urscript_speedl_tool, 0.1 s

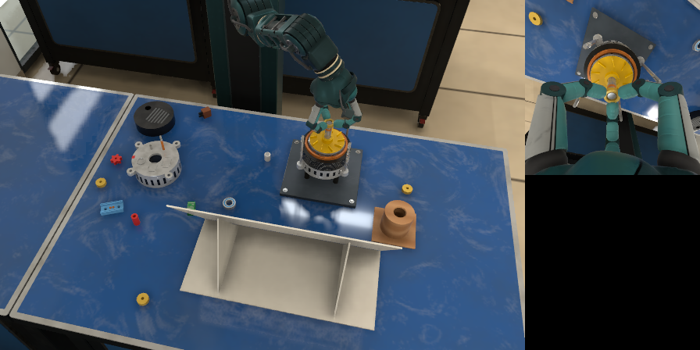R 144 804 795, 0 100 0, -95 0 30, 19, tips 0 -19 135, 16 9 135, -15 8 135. Base. Camera 981, -1 78 63, 100 1 0

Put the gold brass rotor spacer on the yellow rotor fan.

speedl(in_tool([0.000, 0.000, 0.032, 0.00, 0.00, 0.00]), a=5)
rq_move(248)
set_thumb([0.000, 0.000, 0.000])
set_index([0.000, 0.000, 0.000])
set_middle([0.000, 0.000, 0.000])
set_base([0.000, 0.000, 0.00])
